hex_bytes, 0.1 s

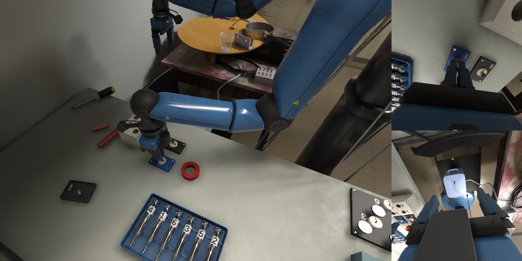R -135 429 862, 0 100 0, 42 0 91, 94. L -122 558 377, 1 100 0, 26 0 97, 10. Base. Camera 606, 0 76 65, 100 0 0

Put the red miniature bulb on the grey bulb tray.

8008008008008008000008018037A9800800800EC3800800800
